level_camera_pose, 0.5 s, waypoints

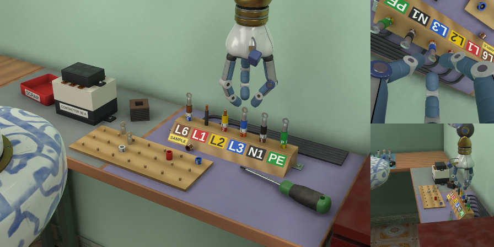R 120 407 848, 0 100 0, -85 0 53, 21, tips 0 -19 147, 16 9 147, -15 9 146. Base. Camera 1243, 0 48 88, 100 -1 0
R530602462500600500415500553021t500500500i500500500m500500500 B500500500

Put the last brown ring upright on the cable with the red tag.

R528603462500600500418500557027t500494503i501501500
